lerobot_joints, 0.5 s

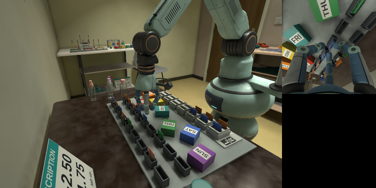R joints -18 34 96 -3 44 6, 492 160 89, -1 0 -100, 97 24 -1, 24, tips 0 -20 146, 17 10 147, -17 10 146. Torso joints 287. Base. Camera 607 656 376, -17 -90 -40, -98 19 -3
{"j1.pos": -17.5, "j2.pos": 33.9, "j3.pos": 95.5, "j4.pos": -3.0, "j5.pos": 44.1, "j6.pos": 5.9, "grip.pos": 17, "thumb_x.pos": 0.0, "thumb_y.pos": -20.3, "thumb_z.pos": 146.4, "index_x.pos": 17.5, "index_y.pos": 10.0, "index_z.pos": 146.7, "middle_x.pos": -17.0, "middle_y.pos": 10.1, "middle_z.pos": 146.5, "t1.pos": 287.1, "forward.pos": 0.0, "left.pos": 0.0, "turn_left.pos": 0.0}

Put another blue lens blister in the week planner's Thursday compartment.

{"j1.pos": -17.2, "j2.pos": 35.9, "j3.pos": 92.8, "j4.pos": -3.2, "j5.pos": 44.4, "j6.pos": 5.6, "grip.pos": 15, "thumb_x.pos": 0.0, "thumb_y.pos": -17.8, "thumb_z.pos": 146.4, "index_x.pos": 15.1, "index_y.pos": 8.5, "index_z.pos": 146.7, "middle_x.pos": -15.0, "middle_y.pos": 8.6, "middle_z.pos": 146.5, "t1.pos": 287.1, "forward.pos": 0.0, "left.pos": 0.0, "turn_left.pos": 0.0}
